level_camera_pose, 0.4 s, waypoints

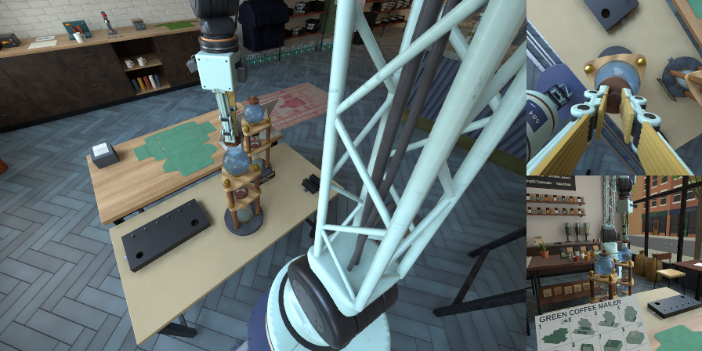R -105 382 524, -1 100 -1, 15 2 99, 19. Base. Camera 1661, 0 75 66, 100 0 0
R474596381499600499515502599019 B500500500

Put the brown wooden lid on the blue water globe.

R474601382500600500515500599000
